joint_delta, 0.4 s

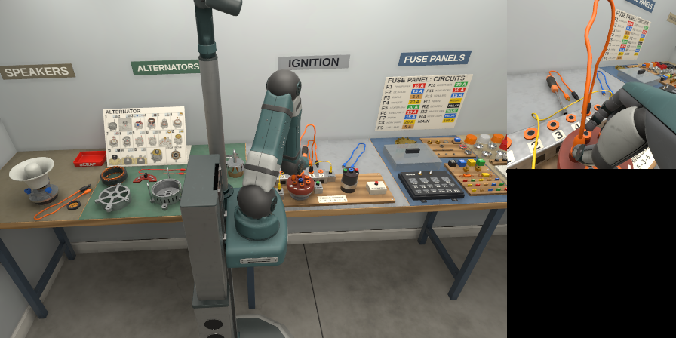R joints -63 30 140 -43 39, 246 439 1003, -18 48 -86, 84 53 12, 13, tips 15 27 124, 15 66 125, 6 43 74. Torso joints 745. Base. Camera 28 -778 1895, 2 81 -58, 100 -4 -2

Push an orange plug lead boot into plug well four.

R522392536571499499t500500500i500499500m500501500 B500500500
